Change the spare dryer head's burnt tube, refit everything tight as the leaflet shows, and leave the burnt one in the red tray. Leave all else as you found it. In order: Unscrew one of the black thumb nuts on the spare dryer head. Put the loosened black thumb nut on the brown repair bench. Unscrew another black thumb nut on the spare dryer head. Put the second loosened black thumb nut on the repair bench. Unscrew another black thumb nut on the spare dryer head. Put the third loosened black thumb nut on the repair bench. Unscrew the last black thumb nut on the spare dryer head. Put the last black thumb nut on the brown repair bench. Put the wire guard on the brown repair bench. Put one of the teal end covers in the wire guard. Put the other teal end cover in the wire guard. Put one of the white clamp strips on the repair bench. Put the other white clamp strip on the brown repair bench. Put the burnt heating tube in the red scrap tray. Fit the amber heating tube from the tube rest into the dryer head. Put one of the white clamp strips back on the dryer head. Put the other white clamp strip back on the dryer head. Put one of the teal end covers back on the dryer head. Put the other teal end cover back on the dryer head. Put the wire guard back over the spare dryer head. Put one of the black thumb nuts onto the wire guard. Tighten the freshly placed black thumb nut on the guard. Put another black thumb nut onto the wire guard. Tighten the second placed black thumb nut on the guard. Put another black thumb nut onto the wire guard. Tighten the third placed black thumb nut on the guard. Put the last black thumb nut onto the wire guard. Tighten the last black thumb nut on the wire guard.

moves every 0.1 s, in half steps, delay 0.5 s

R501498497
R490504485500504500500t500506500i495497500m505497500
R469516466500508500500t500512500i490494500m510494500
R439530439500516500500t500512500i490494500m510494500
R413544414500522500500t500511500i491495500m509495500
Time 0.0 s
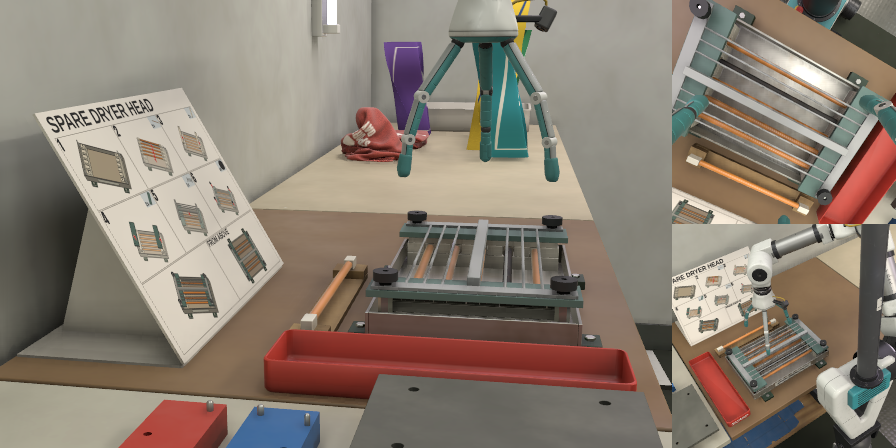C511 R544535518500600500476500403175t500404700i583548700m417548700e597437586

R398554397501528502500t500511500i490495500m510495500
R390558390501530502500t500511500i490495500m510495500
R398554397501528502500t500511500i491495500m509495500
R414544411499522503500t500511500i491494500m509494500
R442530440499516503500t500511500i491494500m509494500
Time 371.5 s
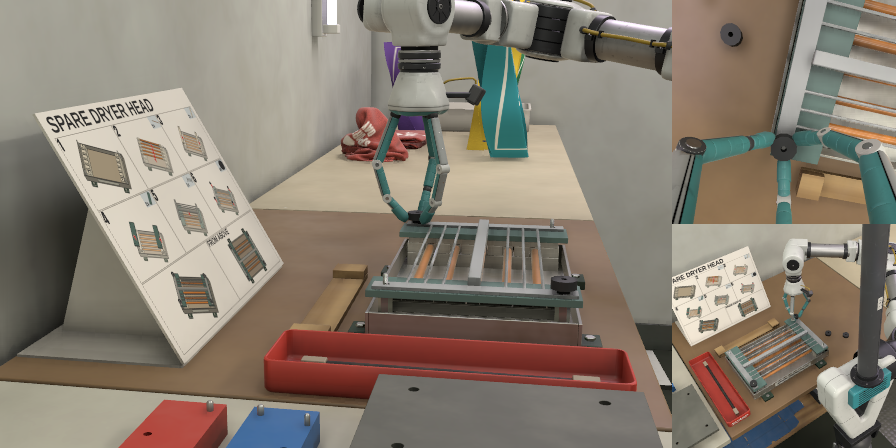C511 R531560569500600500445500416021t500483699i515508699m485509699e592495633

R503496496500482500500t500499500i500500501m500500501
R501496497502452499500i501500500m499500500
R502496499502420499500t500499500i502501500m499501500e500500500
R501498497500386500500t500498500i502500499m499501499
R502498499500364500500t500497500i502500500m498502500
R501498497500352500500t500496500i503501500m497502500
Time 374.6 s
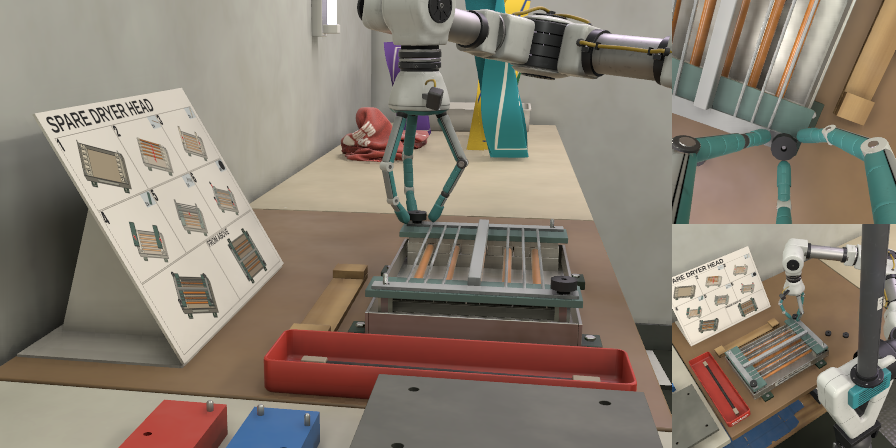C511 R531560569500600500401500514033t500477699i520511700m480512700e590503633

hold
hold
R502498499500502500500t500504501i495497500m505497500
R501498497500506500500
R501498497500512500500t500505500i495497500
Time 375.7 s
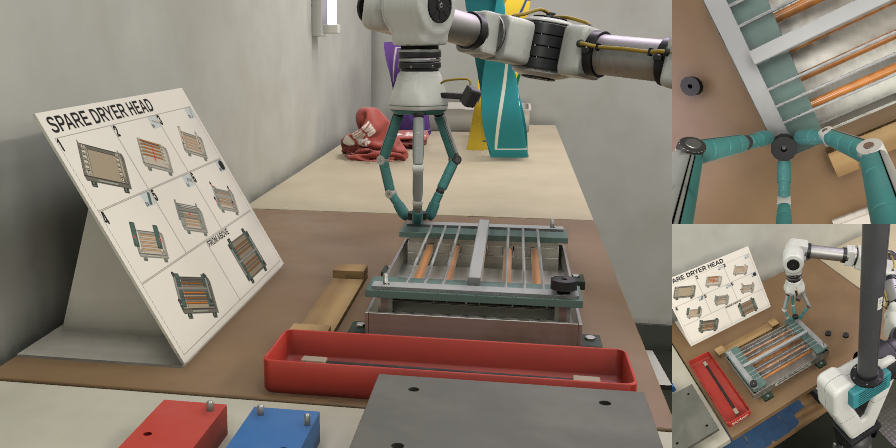C511 R531560569500600500408500461025t500481700i517509700m484510700e590503633

R503498496502652499500t500510497i486493495
R503496496501654502500i485493495
R503496496501656502500t500512496i483492494m513490495
R501496497500656500500t500513496i482490493m515488494
R501496497500656500500t500514495i481490492
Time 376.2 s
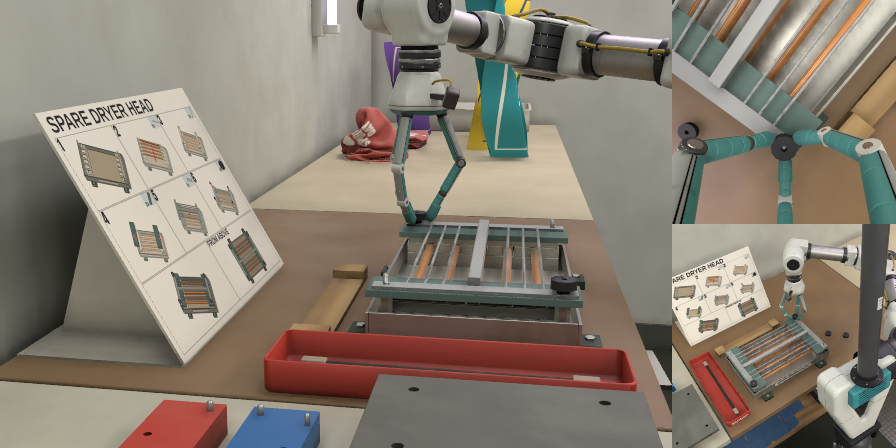C511 R531560569500600500404500527022t500483699i516508700m486510699e590502633

R501496497500656500500i481490493e503490501
R503496496500656500500
R503496496500656500500t500511496i485491494m513489494
R503498496500656500500t500509498i487493496m510490496
R501496497500656500500
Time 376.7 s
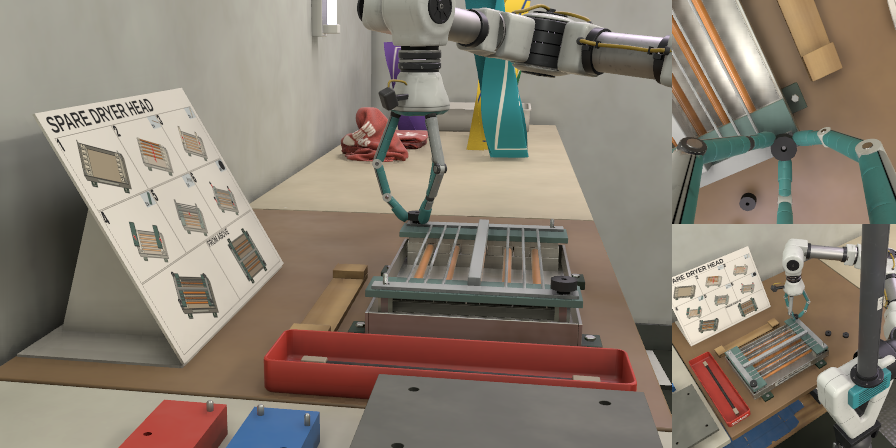C511 R531560569500600500481500598021t500483699i515509700m486509699e591501633

R501496497500656500500e503492501
R501498497500656500500t500510497i486493495
R501498497502656499500
R501498497502656499500
R501498497502656499500
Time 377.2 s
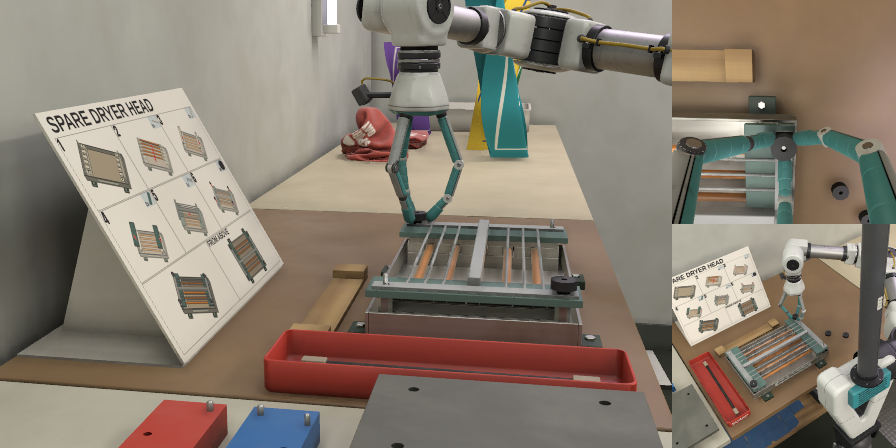C511 R531560569500600500580500560022t500483699i515508700m486509699e591499633

R502498499500656500500e506490504
R502496499500656500500t500511496i483495494m510486495
R502496499500656500500t500513495i480495493m510484494
R504498498500658500500t500514495i478495492m511482493
R504496498500658500500
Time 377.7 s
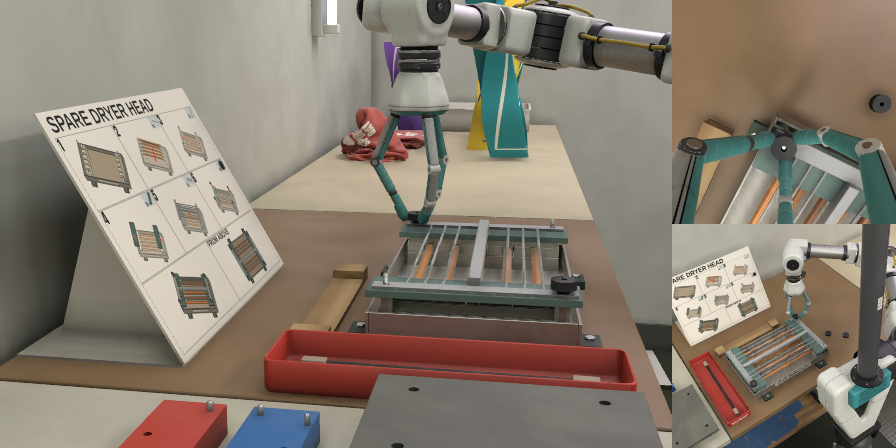C511 R531560569500600500589500454022t500483699i516507700m486510699e591498633

R504496498500650500500i477497493m509480494e505486502
R504496495500608500500i475500493m510484495
Ri476505494m511480494
Ri477508494m509477493
hold
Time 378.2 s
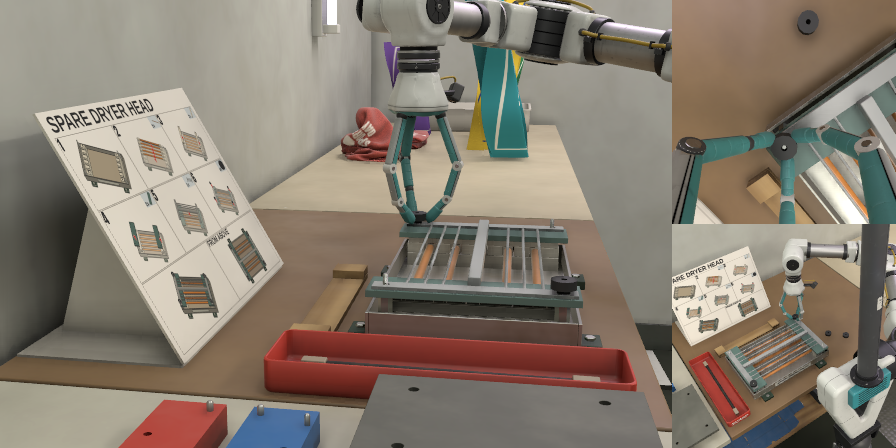C511 R530561569500600500498500400022t500483699i517505699m488511699e592495633

hold
hold
Rt500506498i490500497m506491497
Rt500501500i499500500m500500501
Rt500499500i501501500m499500500
